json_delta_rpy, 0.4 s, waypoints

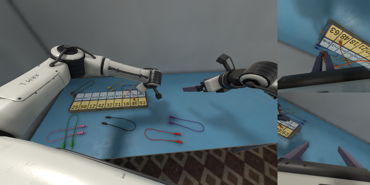R 594 -201 228, 61 23 -76, 54 -82 18, 128. L 598 104 133, 55 28 -79, -74 60 -30, 12. Base. Head 14 48. Camera 146 19 588, 65 16 -74, 24 -97 0

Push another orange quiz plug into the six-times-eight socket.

{"right": {"position": {"x": 0.9, "y": 0.8, "z": -0.3}, "rotation": {"roll": 0.1, "pitch": 0.0, "yaw": 0.0}}, "left": {"position": {"x": 34.9, "y": 8.8, "z": -46.0}, "rotation": {"roll": 25.6, "pitch": -0.4, "yaw": -5.1}, "grip": 0.00}, "base": {"forward": -0.1, "left": 0.0, "turn_left": 0.0}}
